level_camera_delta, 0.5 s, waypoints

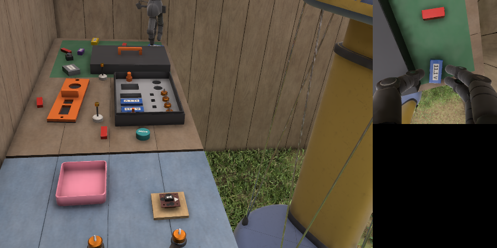R -109 553 1658, 0 100 0, 18 0 98, 47, tips 0 -36 177, 15 34 178, -15 34 178. Base. Camera 1412, 4 52 85, 100 -7 0

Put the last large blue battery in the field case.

R500528506500500499501t500500500i500499500m500500500
